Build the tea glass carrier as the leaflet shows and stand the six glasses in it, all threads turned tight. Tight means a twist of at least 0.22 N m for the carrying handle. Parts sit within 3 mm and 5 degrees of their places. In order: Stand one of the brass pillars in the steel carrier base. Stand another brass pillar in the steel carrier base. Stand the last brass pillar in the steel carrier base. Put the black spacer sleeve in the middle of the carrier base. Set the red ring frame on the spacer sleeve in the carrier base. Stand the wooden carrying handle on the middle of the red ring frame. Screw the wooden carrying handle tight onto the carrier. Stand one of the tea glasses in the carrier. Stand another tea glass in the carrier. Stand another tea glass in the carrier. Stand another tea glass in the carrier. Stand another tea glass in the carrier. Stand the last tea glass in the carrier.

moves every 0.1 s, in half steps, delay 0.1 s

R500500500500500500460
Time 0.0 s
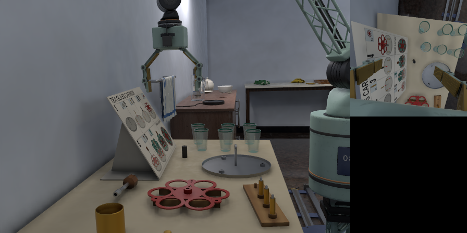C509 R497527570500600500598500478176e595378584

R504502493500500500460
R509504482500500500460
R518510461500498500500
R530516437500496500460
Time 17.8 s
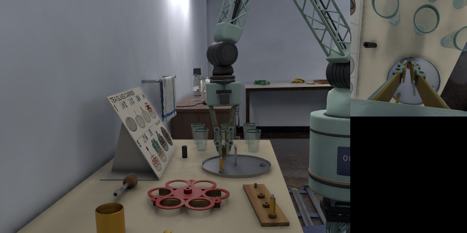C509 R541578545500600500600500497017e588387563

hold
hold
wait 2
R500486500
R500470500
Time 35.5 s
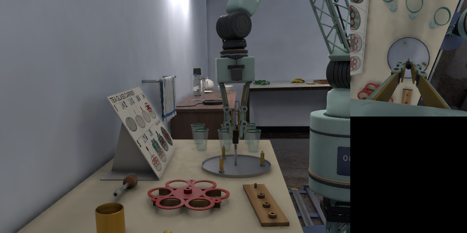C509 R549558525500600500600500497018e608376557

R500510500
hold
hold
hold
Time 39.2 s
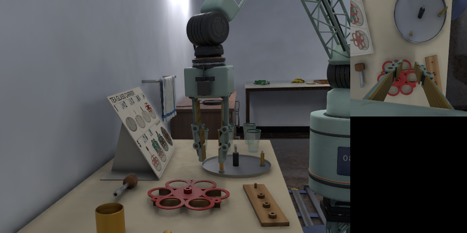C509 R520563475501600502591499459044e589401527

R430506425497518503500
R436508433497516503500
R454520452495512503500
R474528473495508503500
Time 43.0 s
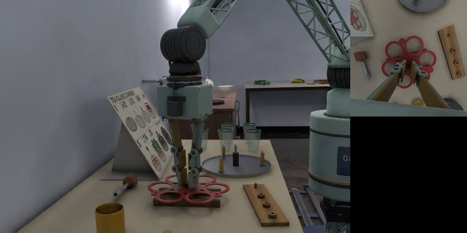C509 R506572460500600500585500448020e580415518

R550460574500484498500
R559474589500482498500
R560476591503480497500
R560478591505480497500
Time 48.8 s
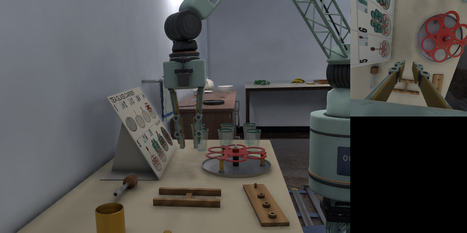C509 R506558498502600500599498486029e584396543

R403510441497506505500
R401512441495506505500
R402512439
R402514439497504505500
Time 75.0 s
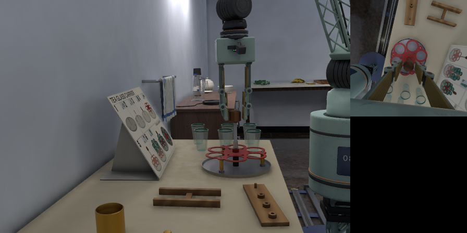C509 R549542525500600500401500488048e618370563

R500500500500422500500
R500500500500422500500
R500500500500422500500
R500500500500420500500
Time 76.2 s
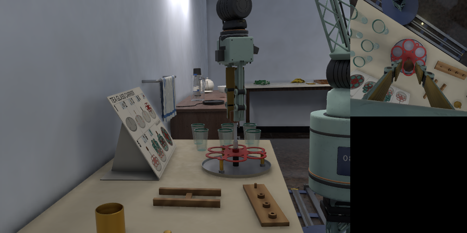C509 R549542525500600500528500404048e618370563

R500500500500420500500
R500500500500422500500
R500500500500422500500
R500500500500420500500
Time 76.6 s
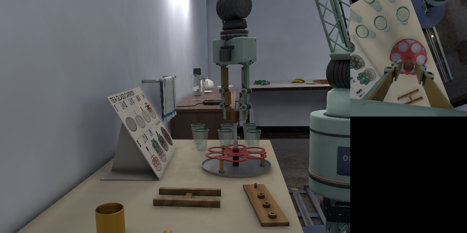C509 R549542525500600500577500437048e618370563

R500500500500420500500
R500500500500422500500
R500500500500422500500
R500500500500422500500
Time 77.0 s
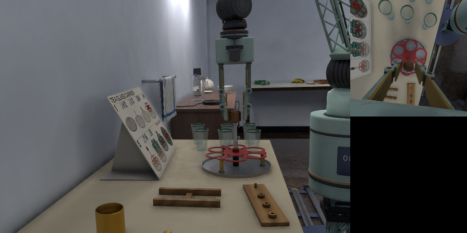C509 R549542525500600500600500492048e618370563

R500500500500422500500
R500500500500420500500
R500500500500420500500
R500500500500422500500
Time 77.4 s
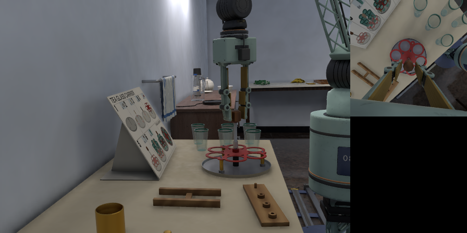C509 R549542525500600500586500551048e618370562

R500500500500422500500
R500500500500422500500
R500500500500422500500
R500500500500422500500
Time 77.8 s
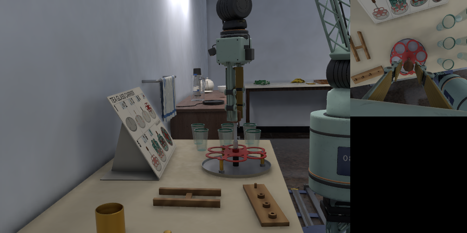C509 R549542525500600500543500590048e618370562

R500500500500442500500
R500500500500474500500
hold
hold
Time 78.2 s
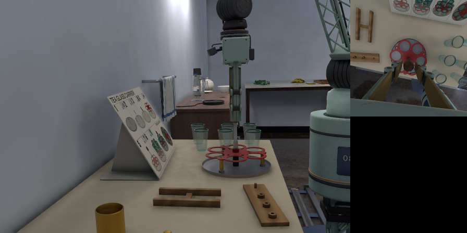C509 R549542525500600500510500600048e618370562

R500500500500500500483
hold
hold
hold
hold
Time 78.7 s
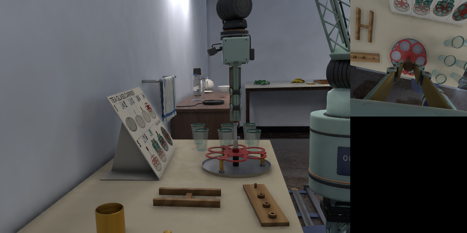C509 R549542525500600500510500600037e618370562

hold
R500500500500508500493
R500500500500538500504
R500500500500566500500
R500500500500578500500
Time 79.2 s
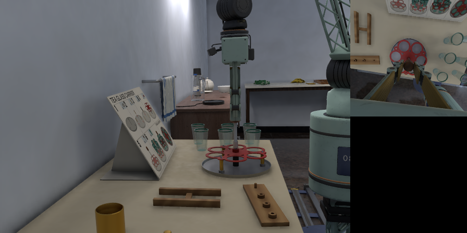C509 R549542525500600500522500598036e618370562

R500500500500580500500
R500500500500578500500
R500500500500578500500
R500500500500580500500
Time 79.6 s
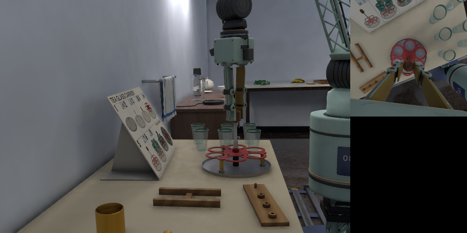C509 R549542525500600500573500568036e618370562

R500500500500580500500
R500500500500578500500
R500500500500578500500
R500500500500578500500
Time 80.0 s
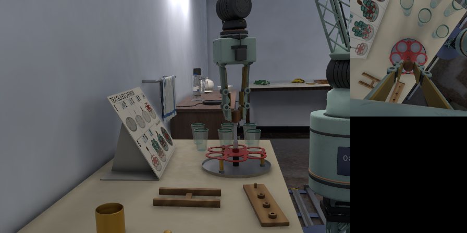C509 R549542525500600500599500515036e617370562

R500500500500580500500
R500500500500580500500
R500500500500578500500
R502500500500578500500
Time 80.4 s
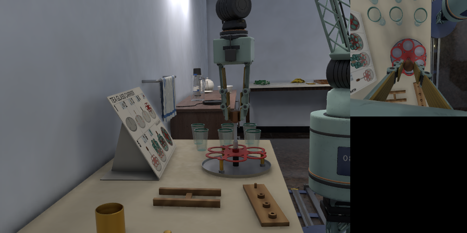C509 R548542525500600500590500456036e617370562

R502500500500580500500
R502500500500580500500
R500500500500578500500
R500500500500578500500
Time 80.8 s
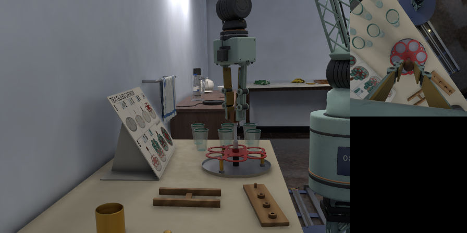C509 R548542525500600500549500413036e618370563

R502500500500580500500
R502500500500580500500
R500500500500578498500
R500500500500578498500
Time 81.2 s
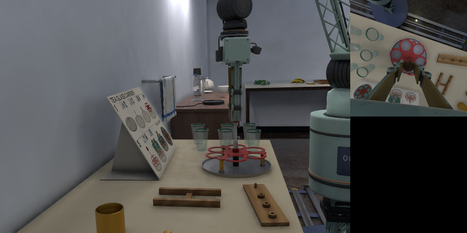C509 R548542525500600500483500401036e618370563

R500500500500580500500
R502500500500580500500
R500500500500578500500
R500500500500578500500
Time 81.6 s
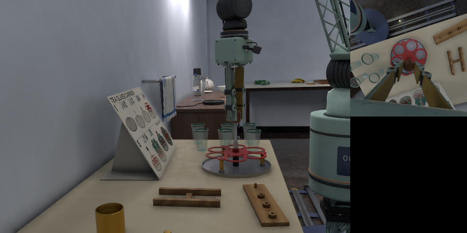C509 R548542525500600500436500423036e618370563

R500502498500580500500
R500500500500580500500
R500500500500578500500
R500500500498578500500
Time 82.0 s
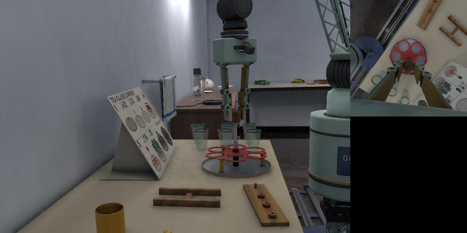C509 R549542525500600500404500474036e618370562

R500500500498580500500
R500500500500580500500
R500500498500578500500
R500500500500578498500
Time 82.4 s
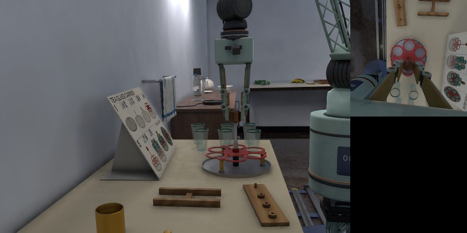C509 R549542525500600500406500533036e618370563

R500500500500578500500
R500500500500556500500
hold
R500500500500504500500
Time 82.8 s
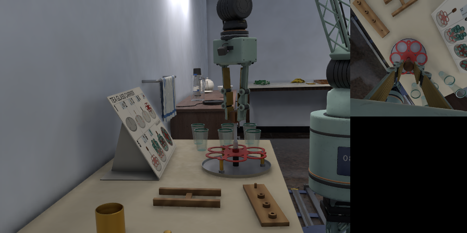C509 R549543525500600500437500577036e618370562

hold
R500500500500500500512
hold
hold
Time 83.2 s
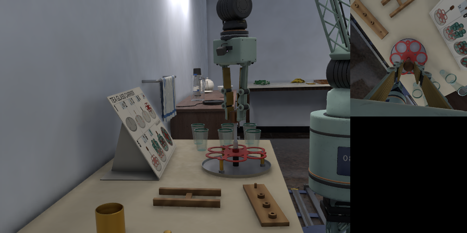C509 R549543525500600500437500578037e618370562

hold
hold
R500500500500476500500
R500500500500444500500
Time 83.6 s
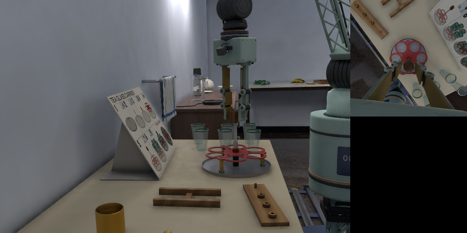C509 R549543525500600500437500577049e618370562

R500500500500424500500
R500500500500420500500
R500500500500420500500
R500500500500422500500
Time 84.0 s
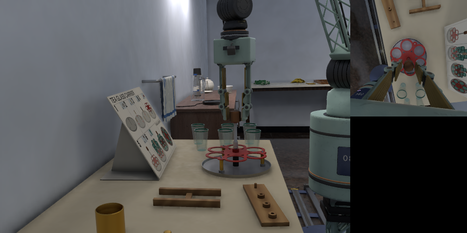C509 R549543525500600500407500537048e618370562

R500500500500422500500
R500500500500420498500
R500500500500420498500
R498502500500422500500
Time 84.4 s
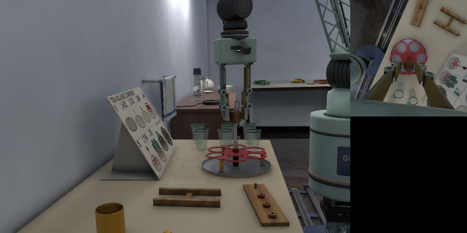C509 R549542525500600500403500477048e618370562

R500500500500422500500
R500500500500422500500
R500500500500422500500
R500500500500420500500
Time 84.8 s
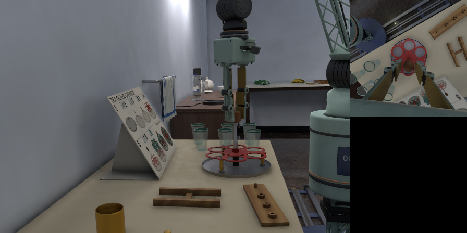C509 R549543525500600500432500426048e617370562

R500500500500420500500
R500500500500422500500
R500500500500422500500
R500500500500422500500
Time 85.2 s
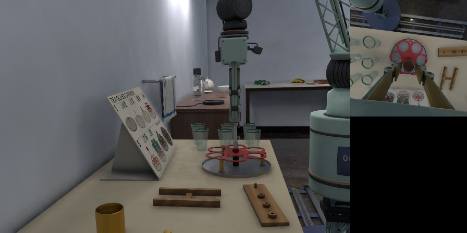C509 R549543525500600500486500401048e618370562

R500500500500422500500
R500500500500422500500
R500500500500420500500
R500500500500420500500
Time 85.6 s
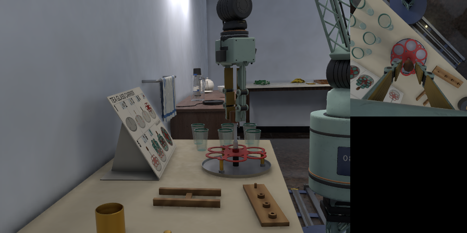C509 R549543525500600500545500411048e618370562

R500500500500420500500
R500500500500422500500
R500500500500422500500
R500500500500422500500
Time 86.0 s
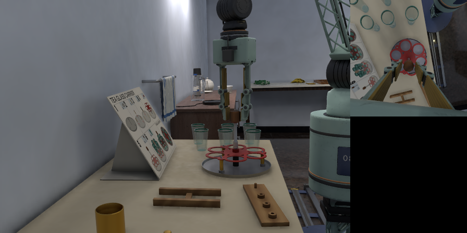C509 R549543525500600500588500452048e618370563

R500500500500422500500
R500500500500420500500
R500500500500420500500
R500500500500422500500
